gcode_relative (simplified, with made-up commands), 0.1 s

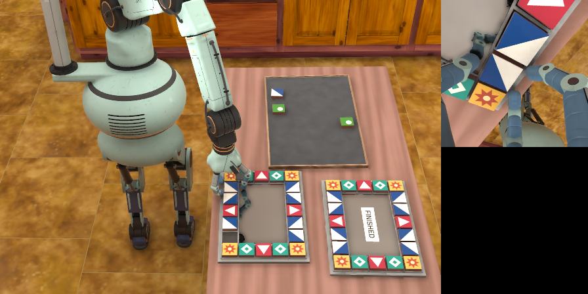R -451 -303 788, 0 2 -100, -1 100 2, 52, tips 0 -54 146, 21 12 146, -21 12 146. Base. Camera -1670 -380 2104, 72 5 -69, 3 -100 -4

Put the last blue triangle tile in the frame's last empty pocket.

G91 G1 X0.0 Y0.0 Z0.0 A0.0 B0.0 C0.0 S49.4
